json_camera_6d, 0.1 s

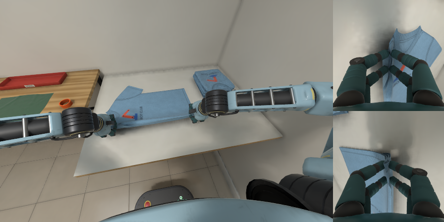R 142 15 571, -8 19 98, 16 97 -18, 0, tips 19 -10 129, 19 6 127, -19 8 128, -19 -8 128. L -261 72 523, -8 19 98, -16 -97 18, 1, tips 19 11 129, 19 -6 127, -19 -7 127, -19 9 128. Base. Camera 1277, 0 -64 -77
{"right": {"position": [0.142, 0.015, 0.571], "rotation": [0.985, -0.139, 0.106, 0.156, 0.972, -0.176], "gripper": 0.000, "thumb": [0.019, -0.010, 0.129], "index": [0.019, 0.006, 0.127], "middle": [-0.019, 0.008, 0.128], "ring": [-0.019, -0.008, 0.128]}, "left": {"position": [-0.261, 0.072, 0.523], "rotation": [-0.984, 0.138, -0.109, -0.156, -0.971, 0.179], "gripper": 0.001, "thumb": [0.019, 0.011, 0.129], "index": [0.019, -0.006, 0.127], "middle": [-0.019, -0.007, 0.127], "ring": [-0.019, 0.009, 0.128]}, "base": [0.000, 0.000, 0.000]}

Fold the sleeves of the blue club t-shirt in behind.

{"right": {"position": [0.145, 0.039, 0.568], "rotation": [0.985, -0.139, 0.105, 0.152, 0.981, -0.124], "gripper": 0.000, "thumb": [0.019, 0.016, 0.113], "index": [0.019, -0.027, 0.101], "middle": [-0.019, -0.027, 0.101], "ring": [-0.019, 0.028, 0.100]}, "left": {"position": [-0.257, 0.097, 0.520], "rotation": [-0.984, 0.139, -0.108, -0.152, -0.981, 0.119], "gripper": 0.000, "thumb": [0.019, -0.015, 0.113], "index": [0.019, 0.027, 0.101], "middle": [-0.019, 0.026, 0.102], "ring": [-0.019, -0.026, 0.102]}, "base": [0.000, 0.000, 0.000]}
